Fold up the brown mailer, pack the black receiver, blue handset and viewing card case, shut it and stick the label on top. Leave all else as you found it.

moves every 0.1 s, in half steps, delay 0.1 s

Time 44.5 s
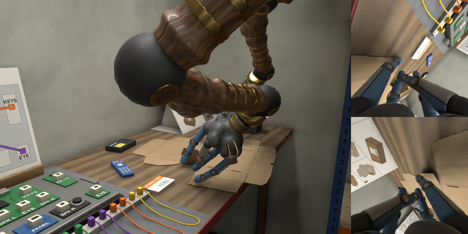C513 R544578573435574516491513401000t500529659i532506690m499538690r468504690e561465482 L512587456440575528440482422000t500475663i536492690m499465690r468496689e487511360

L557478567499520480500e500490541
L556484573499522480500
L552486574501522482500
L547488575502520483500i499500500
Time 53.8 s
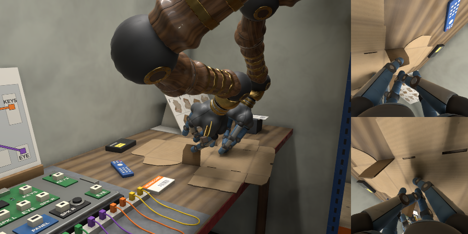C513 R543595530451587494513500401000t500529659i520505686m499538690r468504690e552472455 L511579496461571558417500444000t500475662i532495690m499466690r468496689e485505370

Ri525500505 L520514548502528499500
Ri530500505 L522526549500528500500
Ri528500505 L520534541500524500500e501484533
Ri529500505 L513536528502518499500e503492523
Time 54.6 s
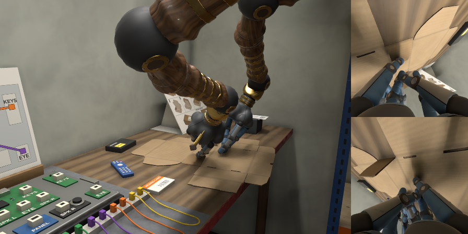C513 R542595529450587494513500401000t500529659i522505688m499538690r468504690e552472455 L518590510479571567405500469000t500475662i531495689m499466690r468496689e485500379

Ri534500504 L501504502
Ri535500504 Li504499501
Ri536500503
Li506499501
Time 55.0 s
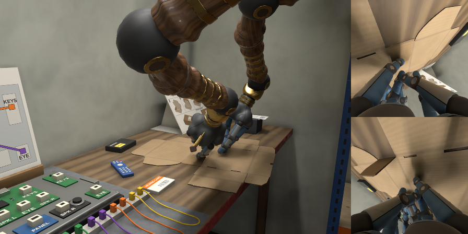C513 R542595529450587494513500401000t500529659i523505688m499538690r468504690e552471455 L518591510479571567405500469000t500475662i528495689m499466690r468496689e486501379

Ri536500503
R514492504i530500504 L498482494500494500500i507499502
R534458514i531500505 L491450479500484500500i506499501
R552440527503504500500i528500504 L486436460500474500500i504500501
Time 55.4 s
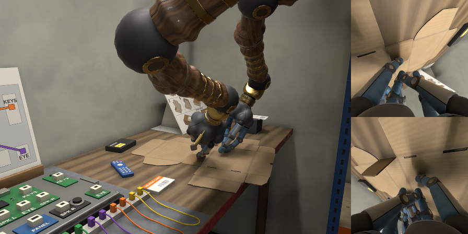C513 R544593530450587493513500401000t500529659i537505687m499538690r468504690e551471455 L517588509477572566406501466000t500475662i534494690m499466690r468496689e485501379

R561448544505510503500i508500502 L481446441500466500500i501500500
R563466557508512504500i488500501 L477464429500462500500i499501500e500518462
R567482564508514504500i481500500 L471480426500462500500i497501499
R567492567509516505500i485500500 L483494421495466504500
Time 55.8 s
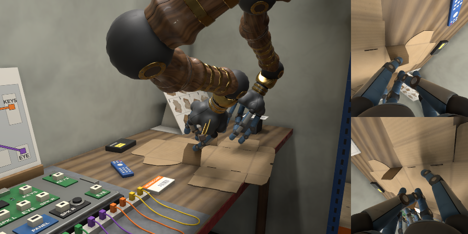C513 R557584541449586501506505400000t500529659i549505691m499538690r468504690e552467460 L511578495462572558417502444000t500475662i535494690m499466690r468496689e483503370

R565494568512518506500i491500499 L508502414485468510500i498500500
R565494568514518504500i491500499 L531506408482472512500
R567494567512518503500 L544508408483476511500
R564498567511518504500 L552510412486478508500e531532506
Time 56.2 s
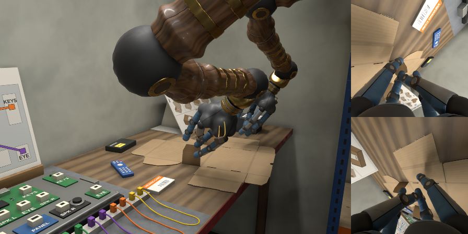C513 R571582557447583516493514401000t500529659i535505690m499538690r468504690e557470471 L513579476447574542431492428000t500475662i532495690m499466690r468496689e487509365

R559504568511516504500i498500499 L558512415491482508500e531532506
R553520566510512502500 L562514417492486506500
R542544562 L563516419492486506500
R528544544503504500500 L552528425494486505500
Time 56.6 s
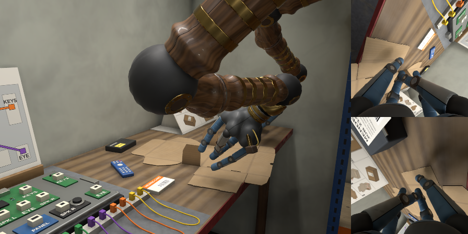C513 R583586573447581526482520404000t500529659i532505689m499538690r468504690e564474483 L526581457440574531440484421000t500475662i532495690m499466690r468496689e492516364

R512522518 L537552434495490504500
L519550454497494503500
L507526477
hold
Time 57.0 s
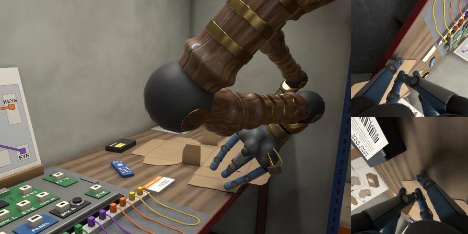C513 R586590577447580527481520404000t500529659i532505689m499538690r468504690e569478488 L532590445436573526446481418000t500475662i532495690m499466690r468496689e498522361

hold
hold
hold
L502498499
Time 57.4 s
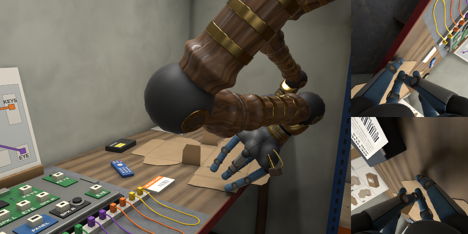C513 R586590577447581527481520404000t500529659i532505689m499538690r468504690e569478487 L532591445437573525446481418000t500475662i532495690m499466690r468496689e499523361

R502498499
hold
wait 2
R506510498503496513500 L502510499
R509520495504494525500 L503520500
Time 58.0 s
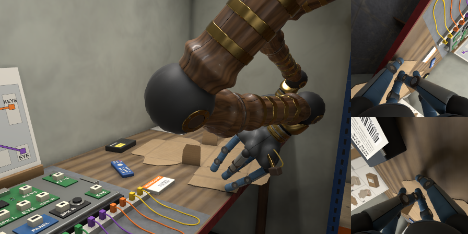C513 R585590577446580527481520404000t500529659i532505689m499538690r468504690e569478488 L532591445437573525446481418000t500475662i532495690m499466690r468496689e499523361

R506518488504496517500 L506516508
R497508484 L507508512
R493502482501500502500i500501500 L504504512i502499500
R496500485497500503500 L502502509502500499500
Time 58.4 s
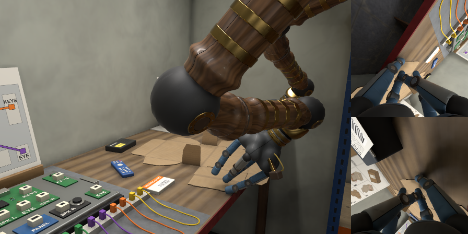C513 R586594575438573528482521404000t500529659i530504689m499538690r468504690e573483491 L534594447436573525446481418000t500475662i528497689m499466690r468496689e501524362

R499498496485500507500 L500498500513500494500i505496501
R502498506473500511500 L497496493530500489500i505494501
R505498509466500515500 L496498488536500487500i505493501
R505496509466500515500i501507501 L496498488534500485500i505492501
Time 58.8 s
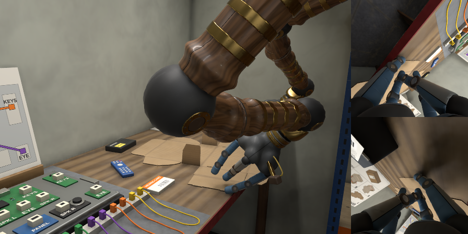C513 R586593575434573518480507402000t500529659i531499689m499538690r468504690e577482495 L533593447440572534446495416000t500475662i531501689m499466690r468496689e499523358

R506496508469500512500 L497498490533502487500i504491501
R504494505472498510500i502509500 L497496490528502487500i504490501
R503490500479498509500i505510501 L501492494521500491500
R500488497487500506500i503511500 L502488499513500494500i505488500
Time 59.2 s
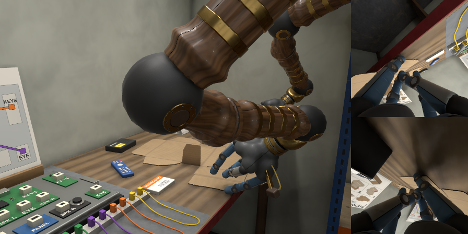C513 R587593577428569503481484403000t500529659i531497690m499538690r468504690e587482506 L532593445447569549446517418000t500475662i532502690m499466690r468496689e493519347

R498486494493500503500i504512500 L503484503i505488500
R495482491i504515500e499486506 L504482505i502487500
R494482487i505516500 L505482509i500486499
R493482485i507517500 L506482511504500499500i499484499
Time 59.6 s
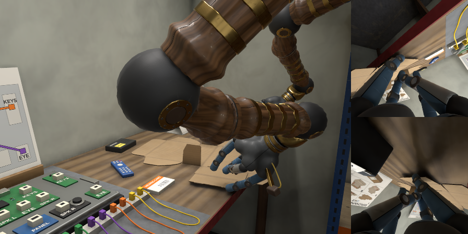C513 R587589577427568501481481404000t500529659i527497689m499538690r468504690e589480508 L533590445447568551446519418000t500475662i536504690m499466690r468496689e491518345

R492484481i508518500 L508482514i499482499
R492486481i510518500 L507482515i499481499
Ri512519500 Li500480499
R492500491i515520501 Li503479500
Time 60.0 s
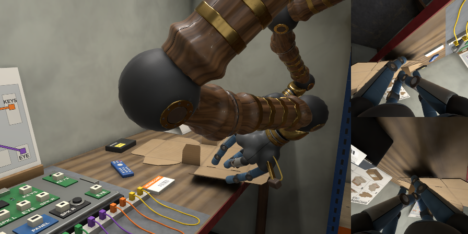C513 R587586575427568501481481404000t500529659i522497688m499538690r468504690e586477507 L534586447448568551446520418000t500475662i527502688m499466690r468496689e491518346

Ri515520500 Li505478500
Ri505497501 Li503498501
Ri499490501 Li501510501
Ri495491501 Li500512501
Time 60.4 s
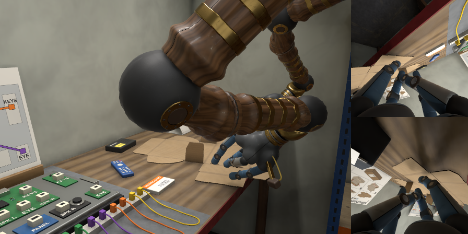C513 R585586574426568500481480404000t500529659i535512689m499538690r468504690e586477507 L534586448448568552446521419000t500475662i533484689m499466690r468496689e492518346

Ri497495500 Li500508500
R502496499
Ri500499500
hold
L502498499
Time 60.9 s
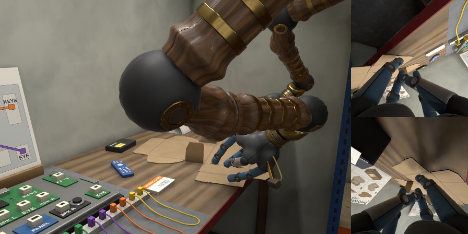C513 R586586574426567500481480404000t500529659i532505689m499538690r468504690e586477507 L534586448448567552446521419000t500475662i532494689m499466690r468496689e492518346

hold
R501496502507500497500 L501500494493498503500
R501494507519498492500 L498502488478496508500
R498494514528496490500 L497502487470496511500
R500496516530496489500 L496504485466496512500
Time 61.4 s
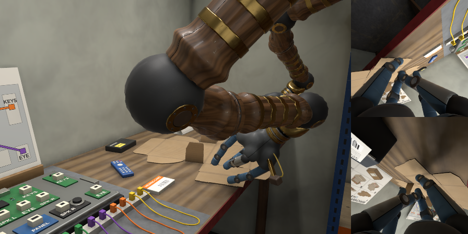C513 R586585576429570506482490402000t500529659i532505689m499538690r468504690e583477505 L533587446444571544447510416000t500475662i532494689m499466690r468496689e493519349

R500496516530496489500 L497504484464494513500
R501496517530496489500 L497504484466494515500
R505506522525496490500 L497502487475496510500
R508522532519498492500 L499500493488496504500
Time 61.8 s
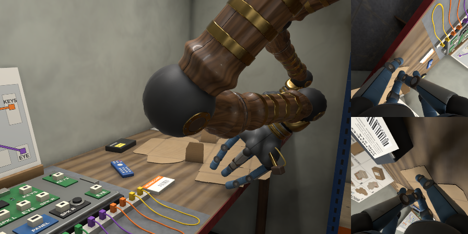C513 R586585581434573519486513402000t500529659i532505689m499538690r468504690e578478499 L532588442436573524450484415000t500475662i532494689m499466690r468496689e498523357

R508534529512500496500
R507536515
R501526494
R494510477
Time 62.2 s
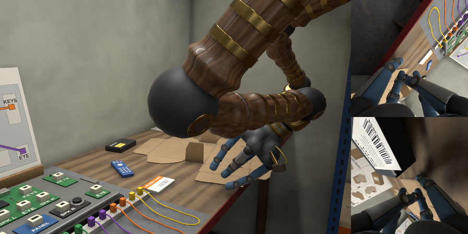C513 R587593586436573523487520403000t500529659i532505689m499538690r468504690e581483499 L532588442435573521451480415000t500475662i532494689m499466690r468496689e500524359

R490500465
R487498462
R486498463i502502501
R487498464i502503501
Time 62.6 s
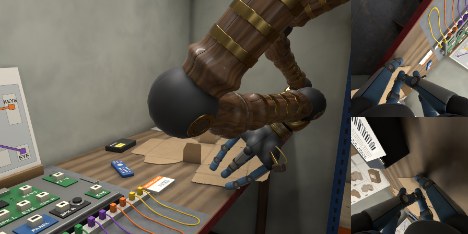C513 R585593579436573524487520403000t500529659i531504689m499538690r468504690e577483495 L532588442435573521451481415000t500475662i532494689m499466690r468496689e500524359

R494496477
R502492499i504503501
R506490511i501502500
Ri501500500
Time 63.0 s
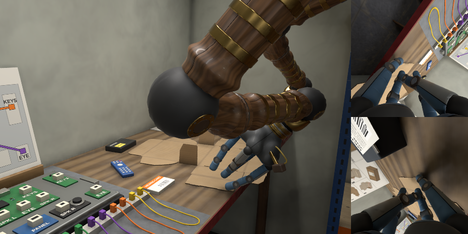C513 R584592576436573524487520403000t500529659i534506690m499538690r468504690e574483492 L532588442435573521451481415000t500475662i532494689m499466690r468496689e500524359

Ri499499499
hold
hold
hold
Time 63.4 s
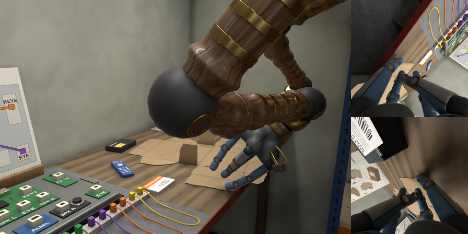C513 R584592577436573524487520403000t500529659i532506689m499538690r468504690e575482493 L532588442435573521451481415000t500475662i532494689m499466690r468496689e500524359

hold
R499500498
hold
R499498498
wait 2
R498500501500502500500 L499510506500504500500
